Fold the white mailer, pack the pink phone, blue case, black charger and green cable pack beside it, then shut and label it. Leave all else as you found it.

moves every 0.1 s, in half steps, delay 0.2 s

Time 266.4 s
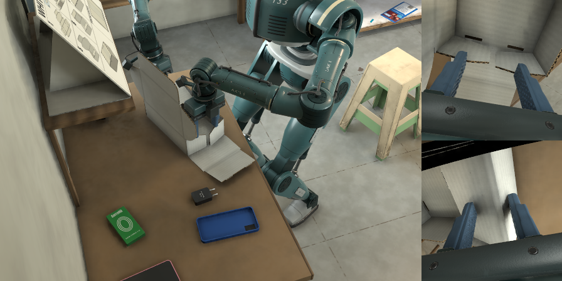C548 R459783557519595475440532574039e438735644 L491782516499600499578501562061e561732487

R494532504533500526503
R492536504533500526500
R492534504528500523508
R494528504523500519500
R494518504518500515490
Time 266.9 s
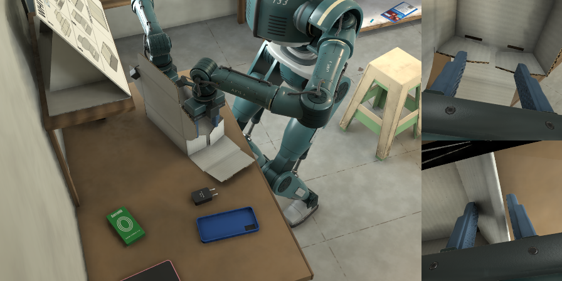C548 R458790557498600502437497578037e440732629 L491782516499600500578501562061e561732487

R494510504507500505500
R494504504497500497482
R494504504492500493500
R497504501489500490490e490498528
R498504499489500490490
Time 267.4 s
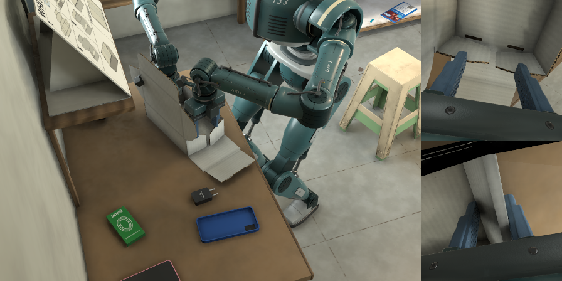C548 R457793559490599512438484577029e442732624 L491782516499600499578501562061e561732487

R497502501491500490490
R497502501492500493492
R496504501494498494500
R495512502
R497518501
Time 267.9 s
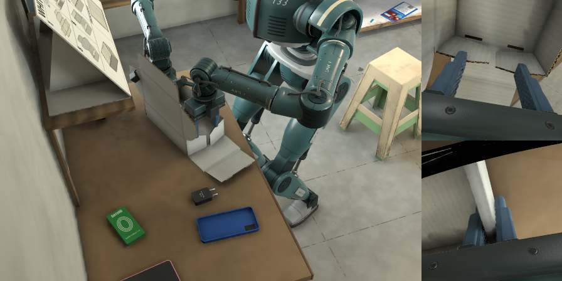C548 R456793559498600501438498578010e440732631 L491782516499600499578501562061e561733487

R497528501502500501497
R498532499502500501504
R498534499
hold
hold
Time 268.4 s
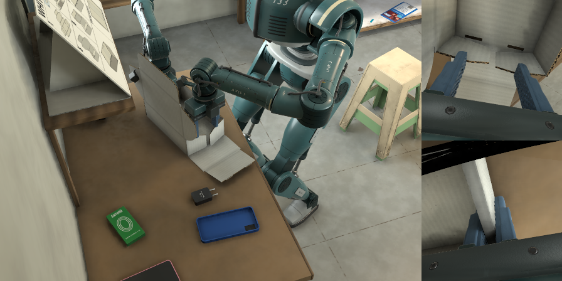C548 R456794559499600499438500578010e440733632 L491782516499600500578501562061e561733487

R499524502
hold
hold
L508502501
L511476498501500496460
L513462492500500500460
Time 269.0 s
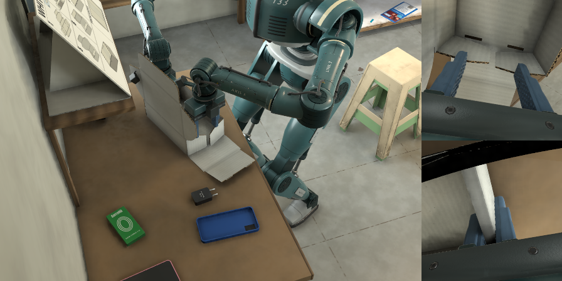C548 R456795559499600499438500578010e440734632 L492782516499600500578501562062e561733487

L517462481500500500460
L535478461500500500460e543482487
L550494441500496500460
L558510431500476500465
L555522432502454501500
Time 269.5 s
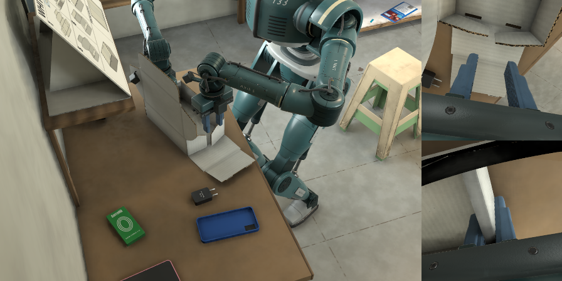C548 R456795559499600499438500578009e440734632 L499774510500600500578500562031e567729485

L543528443502436501500
L533530454501426498500
L525530464501422498500
L519530469500420500500e530506500
L517530470500420500500e525504500
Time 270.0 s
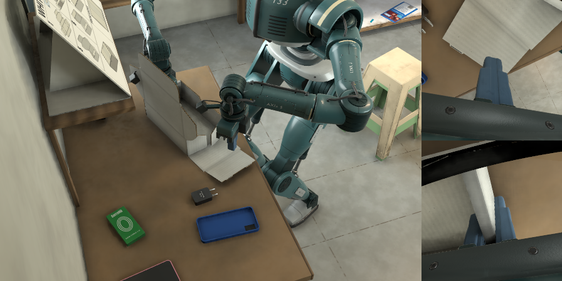C548 R456795559499600499438500578009e440734632 L511780495500600500536500593000e584731483

L519530471500420500500e521504501
L519530471500420500500
L516528472502424501500
L515524476502436501500
L510518482500454500500
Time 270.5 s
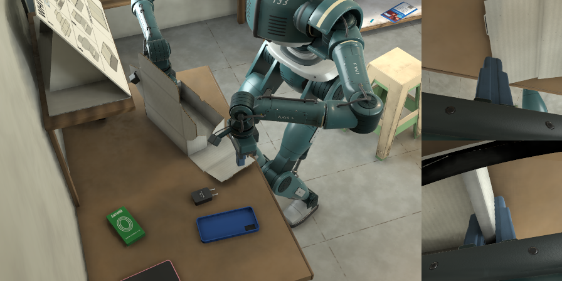C548 R456795559499600499438500578009e440734632 L517787487500600500463500593000e591733483

L503510491500474500500
hold
hold
hold
hold
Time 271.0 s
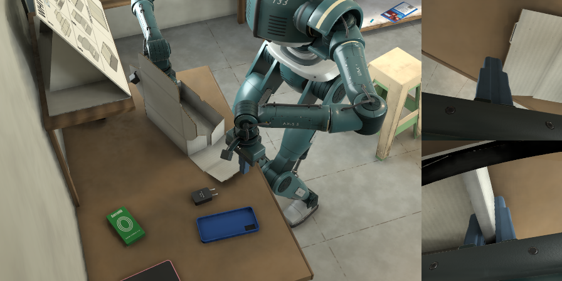C548 R456795559499600499438500578009e440734632 L519790484500600500437500578000e594735483

hold
L497500501
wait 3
L496522499
L494540498
L496542499
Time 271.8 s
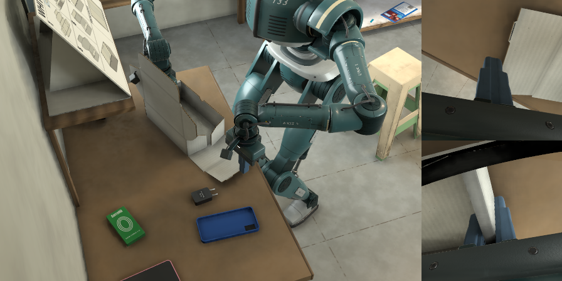C548 R456795559499600499438500578009e440734632 L519790485500600500438500578000e594735483

L496532501
L492516504503502503500
L490502509510502508500
L490486511516500514500
L490474511523500519500
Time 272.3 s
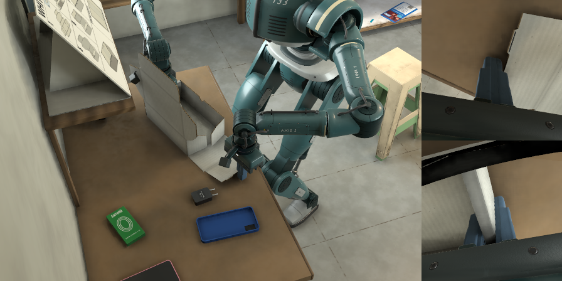C548 R456795559499600499438500578009e440734632 L517798485498600502438497579000e593738483

L487466514530500523500
L483464517535500527500
L479464522537500528500e528494504
L476464528535502527515e522496503
L472472531524502521500
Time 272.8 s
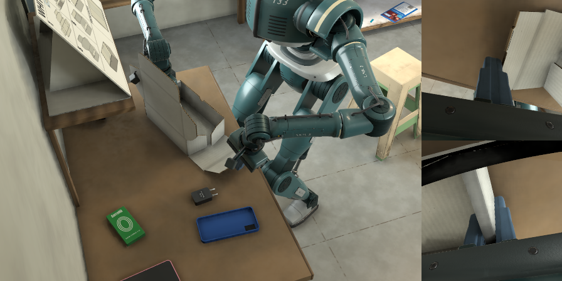C548 R456795559499600500437500578009e440734632 L514790489478594528442465573000e600738484

L471480534515500512530
L467480541509500505500
L461478546502500501528
L464480543495500496500
L467482539492500493525
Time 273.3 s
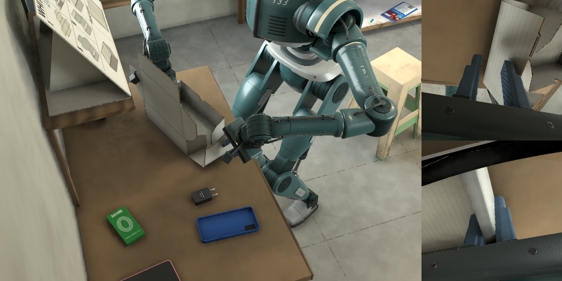C548 R456795559499600499437500578009e440734632 L507782499466584543448445566030e600738484

L468488538
L465494539
L461500544
L457504551500500500494
L457508551
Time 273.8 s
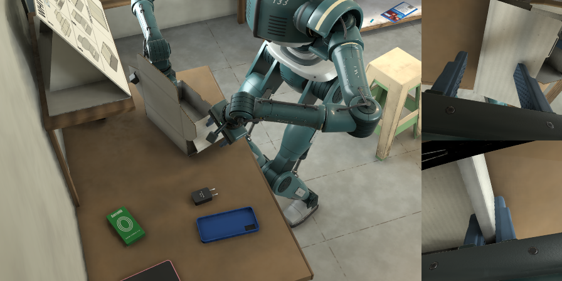C548 R456795559499600500437500578009e440734632 L498778510469587539446450568060e590737483

L464514543499500497490
L477524524490500492500e463496502
L491530507484500486494
L499528497479500482500
L501526496476500479492
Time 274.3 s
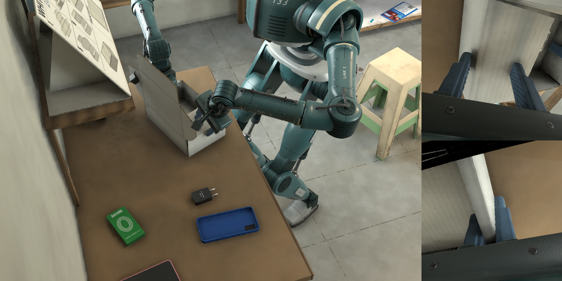C548 R456795559499600499437500578009e440734632 L490782520472589535444455570047e579738484

L502522494474500478500
L502522494474500478495
L502526494470500477500
L502532494467500474504
L503536492469500474500
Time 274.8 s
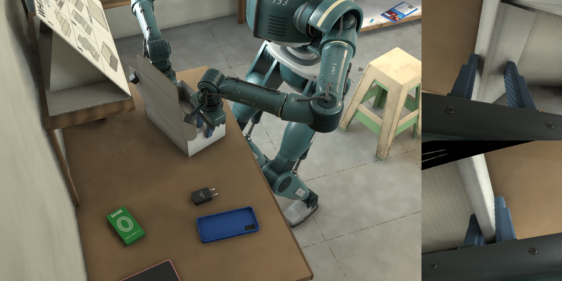C548 R456795559499600499437500578009e440734632 L490787520490599512439484577033e567735486

L503534492472500476504
L503528492478500479500
L502520494482500485490e467494516
L502510494493500495500e492494504
L502502494505500504482e515500493
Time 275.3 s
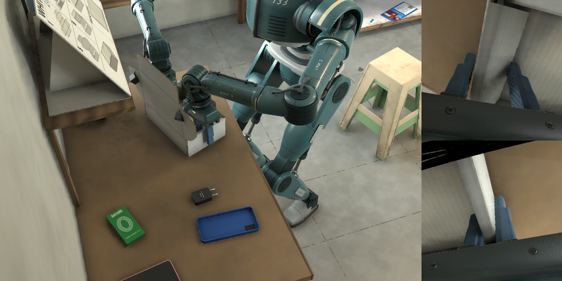C548 R456795559499600499437500578009e440734632 L491794518511599487439517577041e553733491

L502502494510500508500e525504488
L501504498512500508490
L501502498512500508490
L501502498512502508490
L501502496508502507492
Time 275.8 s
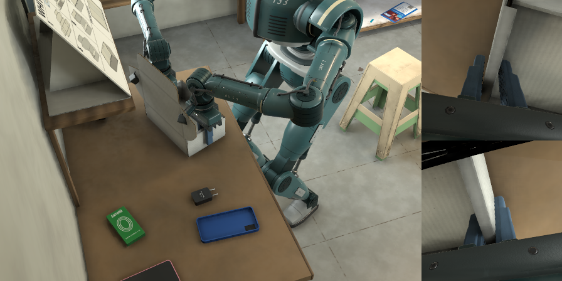C548 R456795559499600500437500578009e440734632 L492794517505600493438508578017e556733489

L502504494507500505496
L502510494
L501518496
L499528497
L499534497
